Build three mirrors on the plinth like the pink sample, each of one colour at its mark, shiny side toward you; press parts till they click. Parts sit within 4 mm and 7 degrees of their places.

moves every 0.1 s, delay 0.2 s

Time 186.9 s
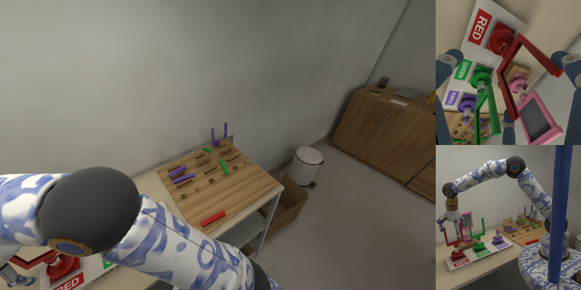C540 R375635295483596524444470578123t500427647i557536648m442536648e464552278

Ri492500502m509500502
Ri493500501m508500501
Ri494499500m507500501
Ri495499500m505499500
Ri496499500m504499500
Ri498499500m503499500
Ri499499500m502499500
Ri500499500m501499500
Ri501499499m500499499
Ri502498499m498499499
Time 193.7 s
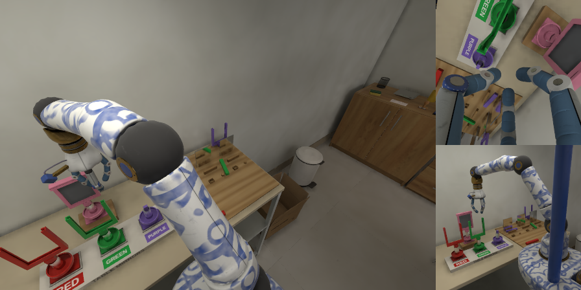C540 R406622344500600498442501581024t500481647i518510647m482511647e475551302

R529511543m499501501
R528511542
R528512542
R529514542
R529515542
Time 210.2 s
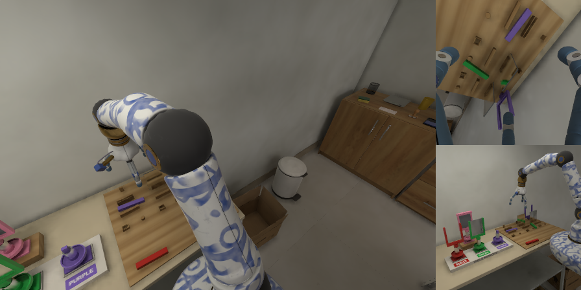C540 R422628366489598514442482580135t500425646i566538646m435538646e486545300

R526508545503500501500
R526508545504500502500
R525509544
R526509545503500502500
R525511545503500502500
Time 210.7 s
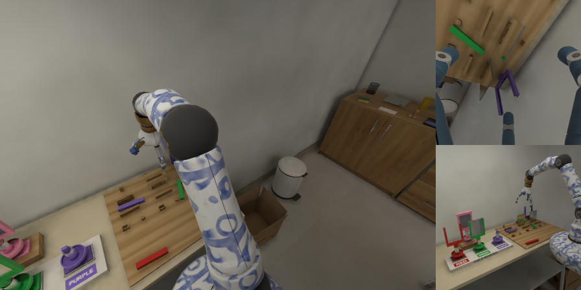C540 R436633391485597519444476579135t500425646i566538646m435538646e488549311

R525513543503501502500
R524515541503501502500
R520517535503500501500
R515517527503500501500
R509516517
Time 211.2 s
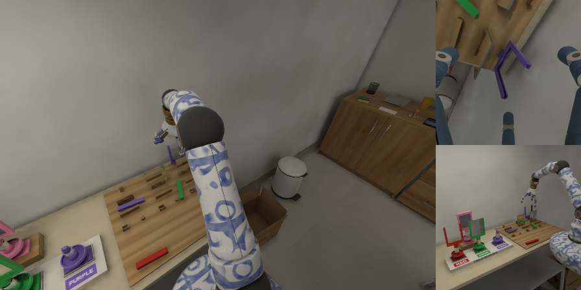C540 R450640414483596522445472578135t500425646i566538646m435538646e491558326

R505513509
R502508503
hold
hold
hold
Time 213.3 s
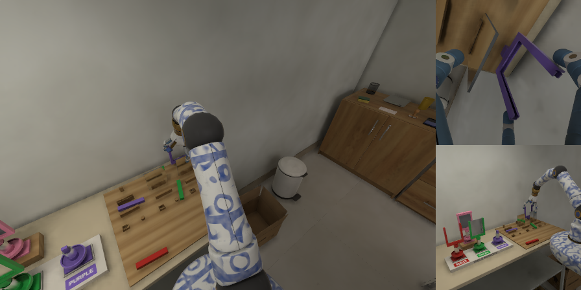C540 R453657421482595526445468577121t500432646i560534646m440535646e491566334

Rt500502500
Rt500504500
Rt500505501i490495502m510495502
Rt500512501i479488501m521488501
Rt500520501i468482499m532482499
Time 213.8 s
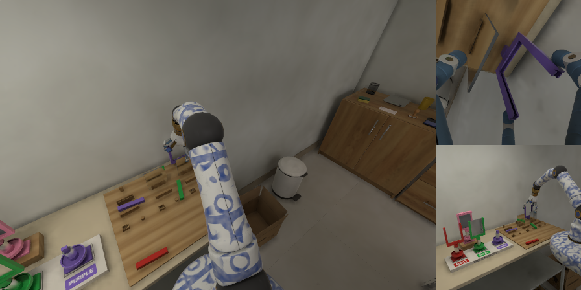C540 R453657421482595526445468577119t500435647i559534646m441534646e491566334

Rt500520499i466483497m534482497
R500500500t500512500i468487498m532487498
R500493499t500483499i499508500m501508500
R500483499t500478499i499510500m502510500
R499470497t500480498i499511499m502511499
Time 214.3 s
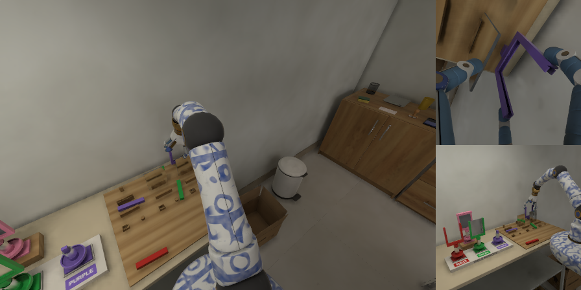C540 R452656421482595526445468577097t500454648i557524647m443524647e491566334

R497465493t500494499i497507499
R490463483t500501500m504503500
R484462473i496501500
R479465465i495499501m505499501
R476470460i495498501m506498501
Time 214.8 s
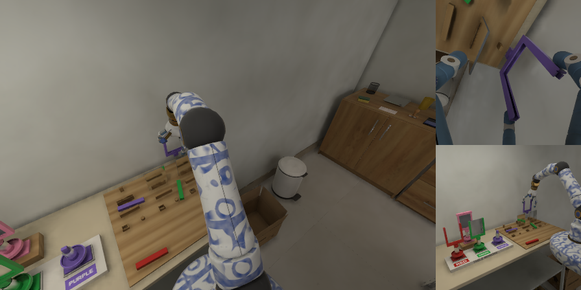C540 R449640416482595526445468577119t500435646i559536645m442536646e491560328

R474475457i494497501m506497501
R473479456i494497501m507497501
R473482455i493497501m507496501
R472485454i492497501
R472487454i492496501m508497501
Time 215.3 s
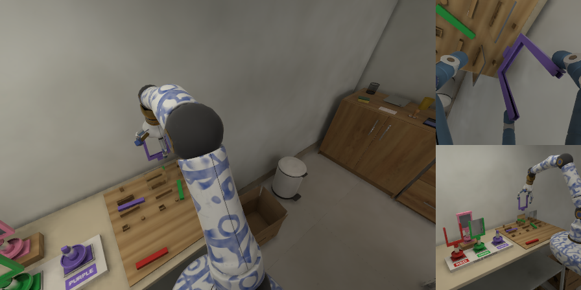C540 R436625393482595526445468577117t500436647i558535646m442535646e490549311

R472488454m508497501
R472490454i491497502
R472491453m509497502
R471493452i490498502
R471494452m510498501
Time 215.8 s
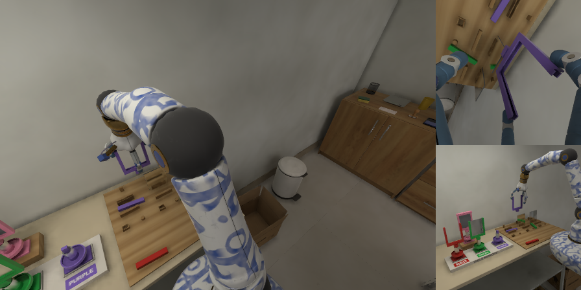C540 R421619368482595526445468577115t500436647i558532646m442532646e490543297

R471496454i490498501
R471497454i489498501m511498501
R471499453500500501500
R471501452m512499501
R471502452i488498501
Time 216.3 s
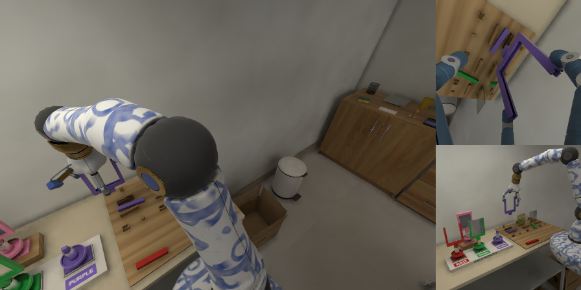C540 R405617342482595526445468577115t500436647i558532647m442532647e488542289

R471504453
R472507453i487498500m513499501
R473509455
R476512461
R480514468i486498501m514499501
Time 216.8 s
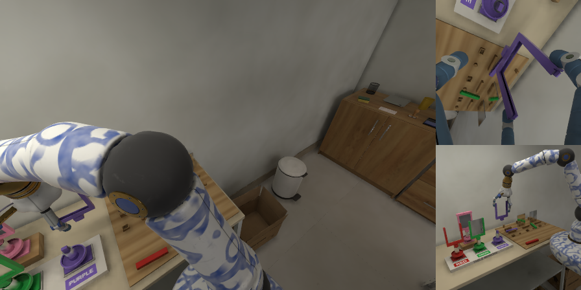C540 R389619316482595527445468577115t500436647i557532647m442532647e480543284

R487514479
R494513489
R498508496i485499501m515499501
Rm515499500
hold
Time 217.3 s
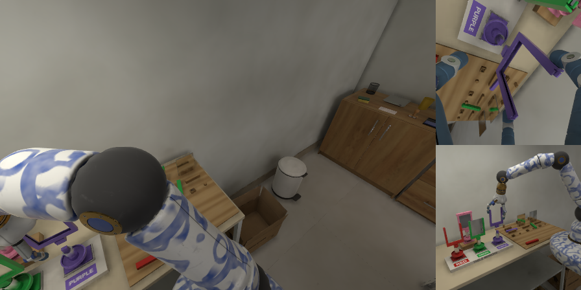C540 R382626304482595527445468577115t500436647i558532646m443532647e472547281

Ri484498501m516498500
hold
hold
R501503495500499500500i483498501m517498501
R502506491
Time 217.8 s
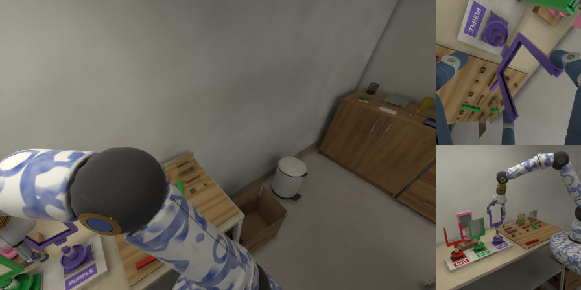C540 R382626304482595526445468577115t500436647i557532646m443533646e472547281

R502508492i482498501
R502508496
R501507498m518497501
R500505499
R500505500i481498501
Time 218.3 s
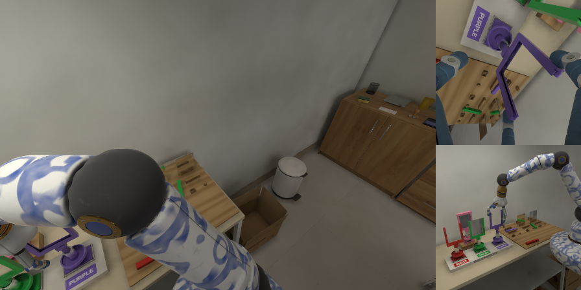C540 R382630301482595526445468577115t500436647i557532646m443533646e472547280

R500505501m519497501
R499505502498500499500
R498506503497500498500i480498501
R499507502m520497502
R500507501i480497501
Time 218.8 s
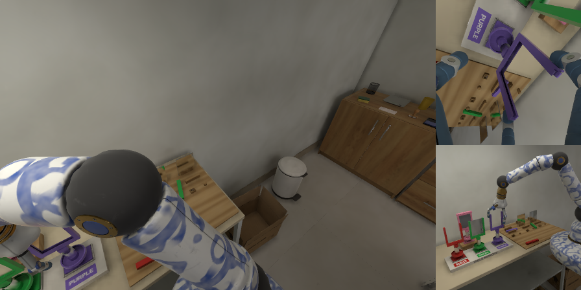C540 R382633301483595525444470577115t500436647i557533646m443533646e471548281

R500504500i480497501m521497501
Ri480497501m521496501
Ri479497501m522496501
hold
Ri479496501m522495501
Rm523495501
Rt500496500i482498502m520497502
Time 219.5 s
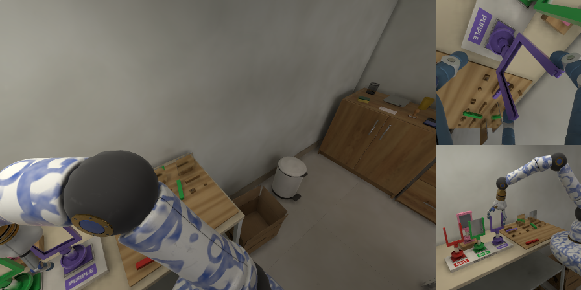C540 R382635301483596524444471578115t500436647i557533646m442533646e469548282

Rt500491500i488501503m514500503
Rt500490500i490503504m511502504
Ri491503504m510502504
Ri493502503m509501503
Ri494500502m507499502
Ri495500501m506499501
Ri496500501m505499501
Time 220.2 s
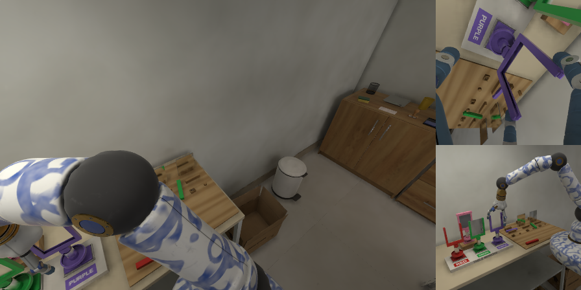C540 R382635301483596524444471578127t500425647i558539649m442538649e469548282

Ri497500500m503499500
Ri498499500m502499500
Ri499499499m501499499
Ri501499499m500499500
Ri502499499m499499499
Ri503499499m497499499
Ri504499499m496499499
Ri504500499m495500499
Ri504500499m496501499
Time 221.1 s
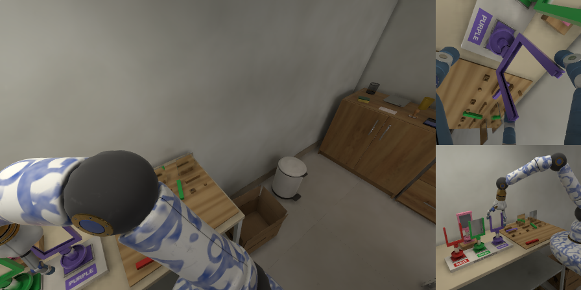C540 R382636301483596524444471578129t500425647i561538648m439537647e469548282

hold
hold
R501494500
R501487500
R500483500499500499500
R499484500498500498500t500504500i497499500m503498500
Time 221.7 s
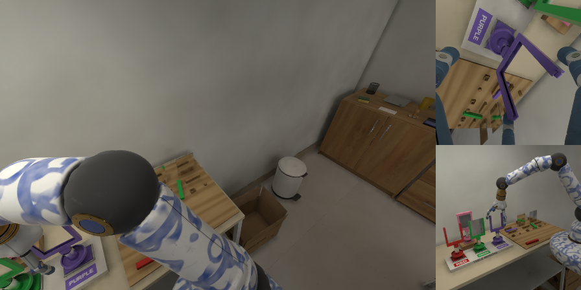C540 R382635301483596524444471578134t500425647i565537646m435537646e470548282

R499489501496500497500t500510500i492496500m508496500
R500493502494501496500t500513500i489494500m511494500
R500495502493500495500i490494500m510494500
R499496502493500496500t500506500i490494500m511494500
R499498502494500496500t500503500i495497500m505497500
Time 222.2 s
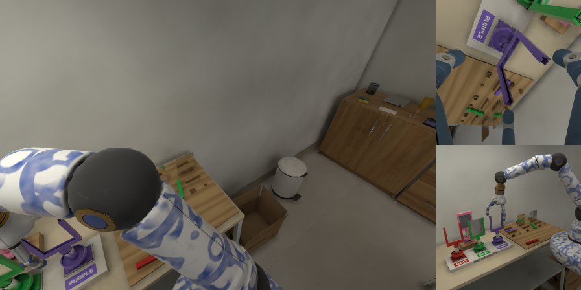C540 R382628302487597518443478579118t500434647i558534647m442534647e469549283

R499498501495500496500t500504500i495497500m505497500
R499499501495500497500t500506500i496498500m503498500
R499499502495501497500t500499500i495497500m505497500
R500499502496500497500t500507500i485491499m515491499
R499499501497500498500t500501500i499500500m501500500
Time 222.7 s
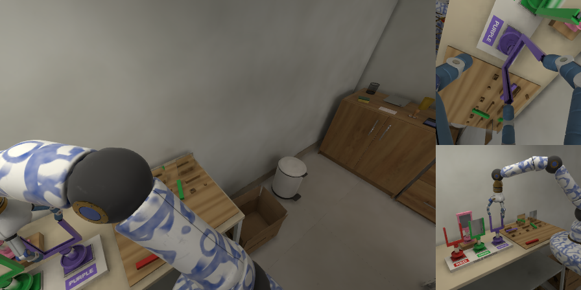C540 R381626302494600507442491581097t500442647i548528646m452528646e465552287

R499499501497500498500t500505500i497498500m503498500
Rt500501500i507504501m493504501
R500500501498500499500t500501500i504502500m495502500
R500500500i504502500m496502500
R500501500499500499500
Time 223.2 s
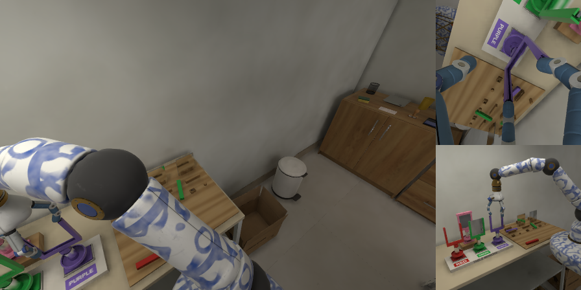C540 R381626302499600502442498581085t500447647i543525647m458525647e463555289

hold
R500502500
R500503500
R500505500
R500508500
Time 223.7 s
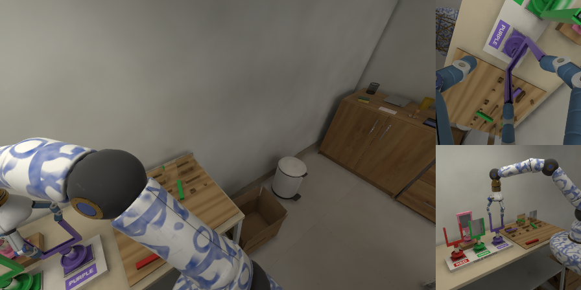C540 R381627302500600500442500581091t500447647i546527647m454526647e462555290

R500511500
R500514500m500501501
R500516500
R499517500
R499517501
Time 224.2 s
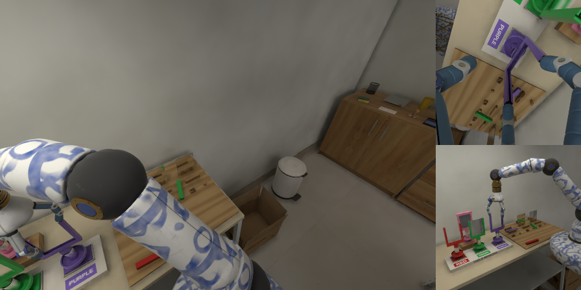C540 R381628303499600501442498581091t500447647i546526646m453526645e461555290

R499517501i500501502
Rm501501503
Ri500501503
R499515501
R499508501m501500503
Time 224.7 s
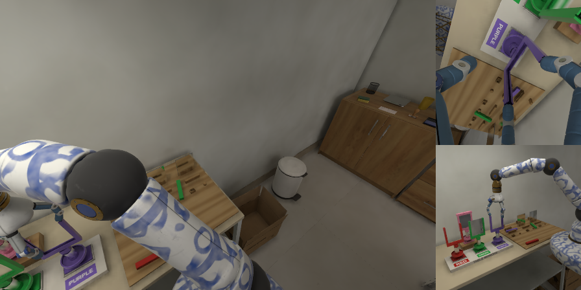C540 R380628303498600503442496581091t500447647i546527645m453527645e461555290

R500500501
R500493501i501500502
R502487503t500502500i499499500m502499500
R508483510t500508500i493496499m506496499
R514485519t500512500m507495499
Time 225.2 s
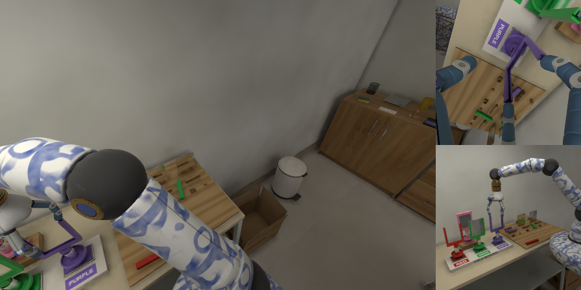C540 R381624303500600501442499581091t500447647i547527648m454527648e462555290

R520490530t500512500i491495499m509494499
R525496537t500512499i490494499m510494499
R528500541t500512500i490494500m511494500
R529503542t500512500i490494500m511494500
R530505543t500512500i490494500m511494500
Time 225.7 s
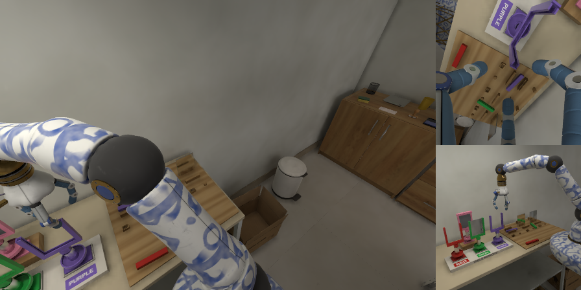C540 R391620317500600500442500581063t500463646i535521647m465520647e468551293

R530507544t500512500i489494500m511494500
R530508543t500505500i489494500m511494500
R529509542500500499500t500505500i491494500m505497500
R529509542t500503500i495497500m505497500
R529511543t500503499i497498498m504498498
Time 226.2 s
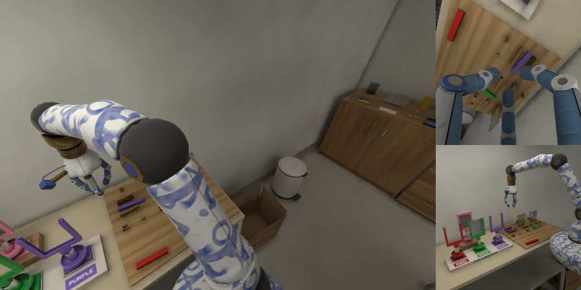C540 R407623340500600499442500581029t500478647i520512647m481511647e477549299

R529511542t500510496i489494494m513492494
R529511542t500501500i499499500m501499500
R529511542
R529513542
R529513542m497502501
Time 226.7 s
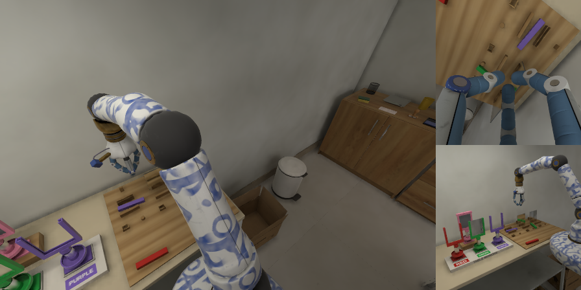C540 R423629364500600499442501581013t500485645i512507645m488507645e481551308

R529513542
R528514542
R528515541
R528516541
R528516541
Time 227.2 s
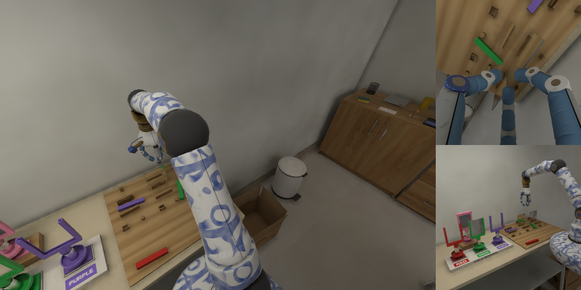C540 R438637387500600499442501581020t500482646i515509646m484509647e483557320

R527518540
R526519538
R522519532
R517519525
R511517516
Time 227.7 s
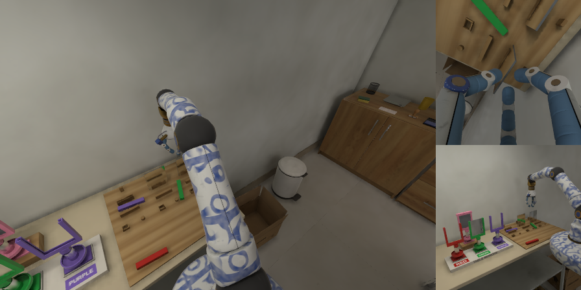C540 R453646408500600499442501581020t500482646i515509646m484509647e486569334

R506513509
R503507503
hold
hold
R499500500
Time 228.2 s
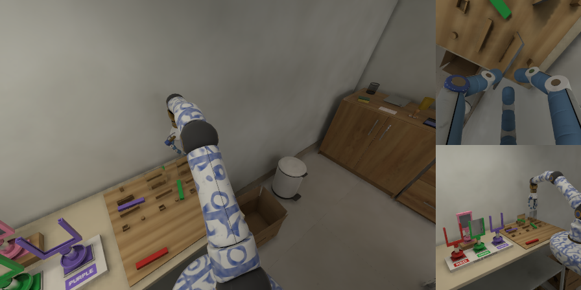C540 R457653414500600499442501581020t500482646i515509646m484509647e488576340

hold
R500503500
R500509499
R500514499
R499517500
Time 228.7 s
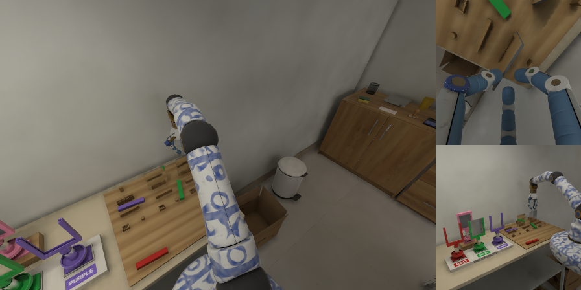C540 R457654414500600500442500581020t500482646i515509646m484509647e488576341

R500517500
R500514500
R500509500
R500505500
R500503500
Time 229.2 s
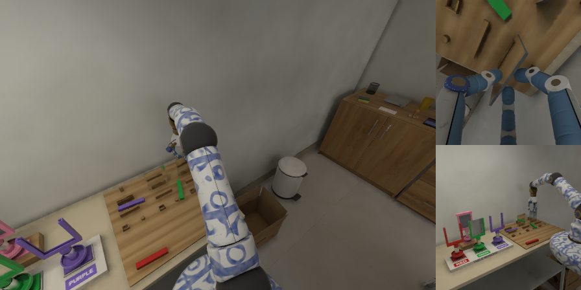C540 R457663414500600499442501581020t500482646i515509646m484509647e487578342

hold
hold
Rt500503500i498499500m502499500
Rt500505500i496498500m504498500
hold
Rt500505500i496498500m504497500
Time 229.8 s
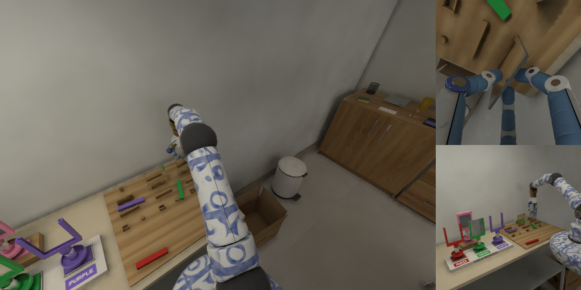C540 R457664414500600500442500581018t500483647i515508647m485509647e487579342

Rt500505500i496498500m504497500
Rt500505500i496498500m504497500
Rt500499500i495497500m501500500
Ri495496499
Rt500499499i495496499
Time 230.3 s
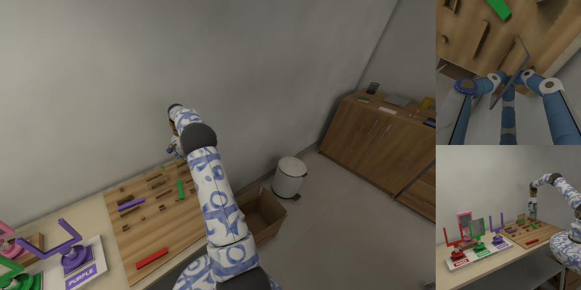C540 R457664414500600500442500581007t500489647i510507647m489506647e487579342

Rt500505498i497497498m504497498
Rt500509496i493495495m509494495
Rt500513494i488492491m514492492
R500498500t500512494i487491491
R500492500t500512494m511493493
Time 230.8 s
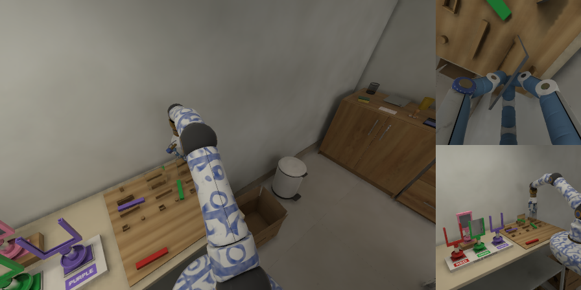C540 R457664414500600500442500581002t500489647i506505646m492505646e487579342

R500484500i489492492
R500477500
R499472498
R497466494
R494461489
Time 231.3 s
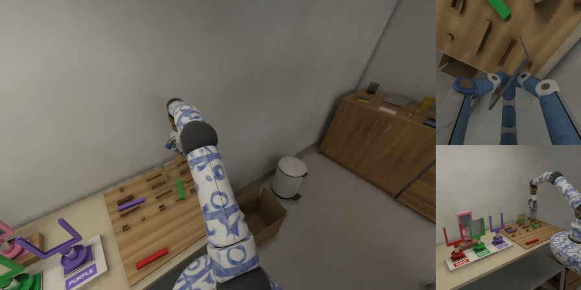C540 R457656414500600500442500581001t500490646i505505646m494505645e488577341

R489462481499500499500
R485467475
R485475474
R487482477499500499500
R490488483
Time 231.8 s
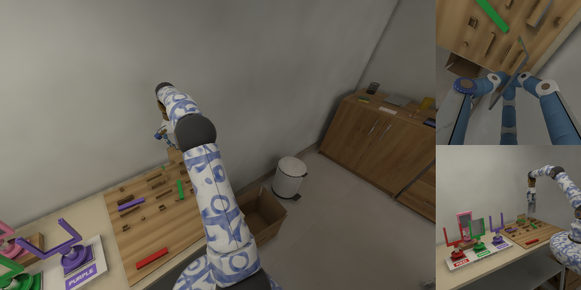C540 R452637405501600499442501581001t500490646i505505646m494505645e487567333

R492492488
R496496493
R500499497499500500500
hold
hold
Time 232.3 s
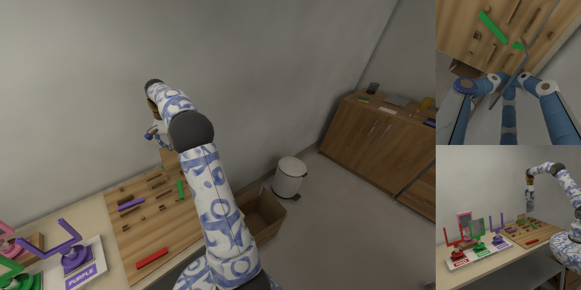C540 R448633398502600499442502581001t500490646i505505646m494505645e486562328

hold
B500506500
B500516500
R498499499 B500527500
B500536500
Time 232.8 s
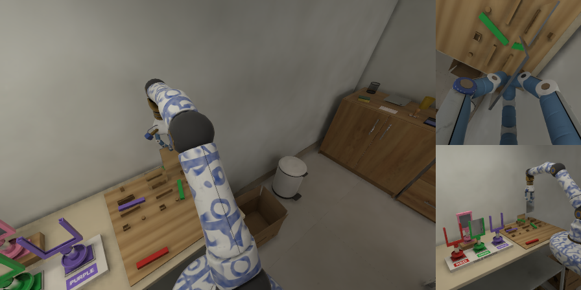C540 R448633398501600498442503581001t500490646i505505646m494505645e486562328

B500543500
B500546500
B499547500
B499545500
B500539500
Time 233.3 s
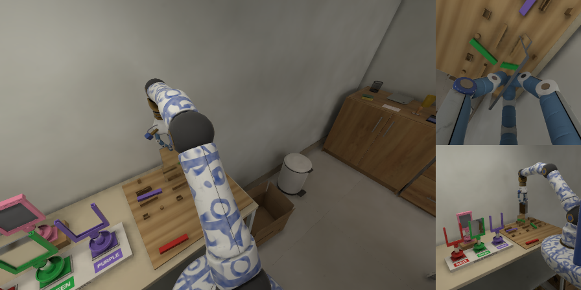C540 R448633398502600498442503581001t500490646i505505646m494505645e488562329

B500531500
B500521500
B500510500
hold
R501500501
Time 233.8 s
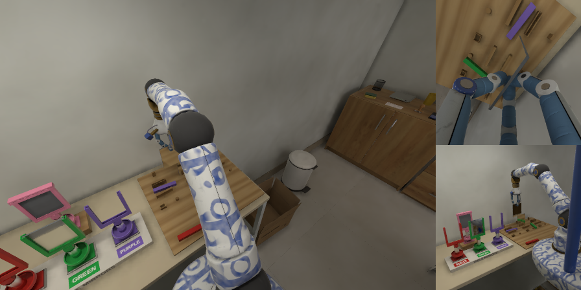C540 R448633398502600498442503581001t500490646i505505646m494505645e486562329

hold
hold
hold
hold
R496495493
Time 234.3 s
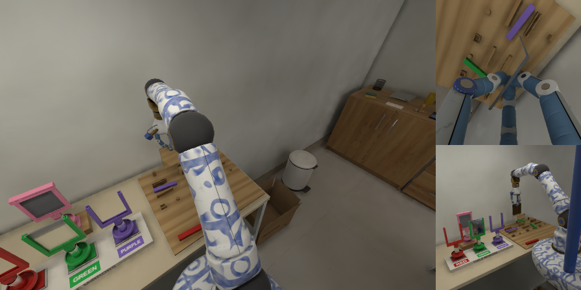C540 R448633398502600498442503581001t500490646i505505646m494505645e486562328

R491490485
R486483476
R482479469
R479475463
R477473459
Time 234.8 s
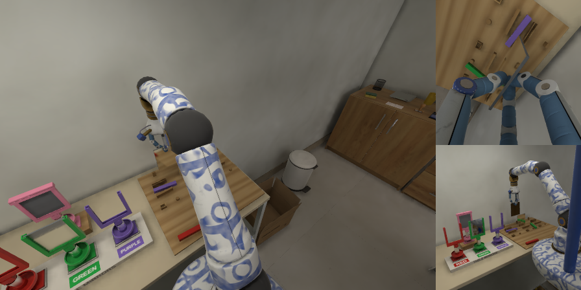C540 R443628390501600498442502581001t500490646i505505646m494505645e485559323

R476472458t500512494i490492493
R476473458
R476473459
R476474459500501500500
R476475458
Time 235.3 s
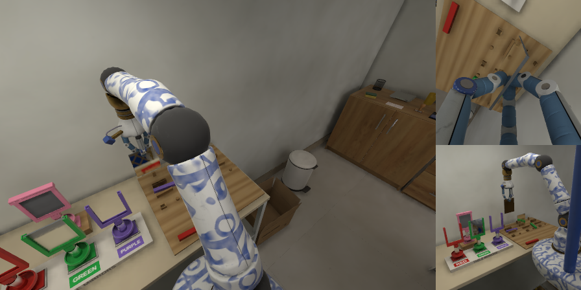C540 R430613368502600499442502581001t500490646i505505646m494505645e484550310

R476476457
R475477458
R475481459
R479487464
R483493470
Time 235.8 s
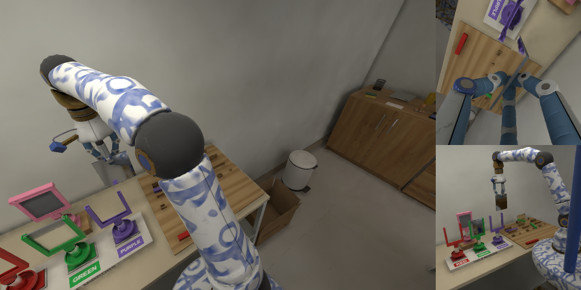C540 R417600345502600499443502582001t500490646i505505646m494505645e483546300

R488502480
R493508489
R498507496
R500502499
hold
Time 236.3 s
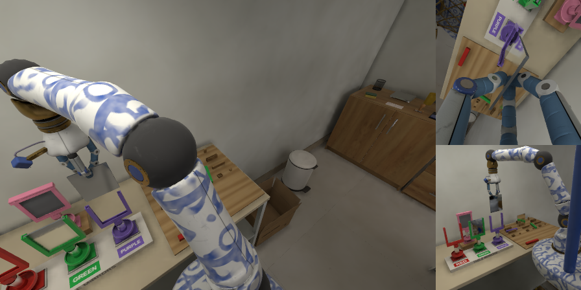C540 R410600333502600499443502582001t500490646i505505646m494505645e480546295

hold
R498503498m511493493
R496505497499500499500
R496506497
R498507499
R500506499
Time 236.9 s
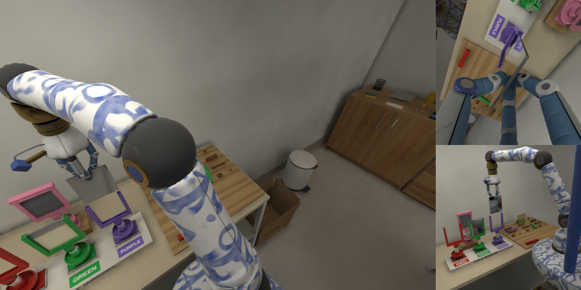C540 R409601333502600498443503582001t500490646i505505646m494505645e480546296

R500504500i491493494m511492493
R500504500
R500506500
R500508500
R500510500
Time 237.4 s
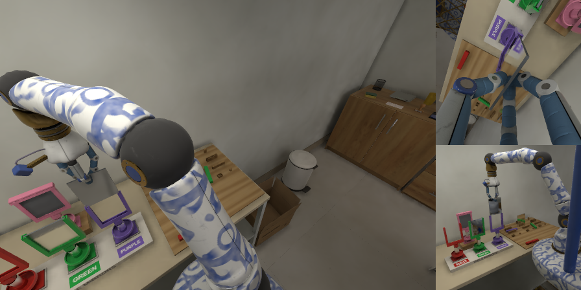C540 R409604332503600498443503582001t500490646i506505646m494505645e479546296

R501513500
R500516500
R500519500
R500521500
R500522500
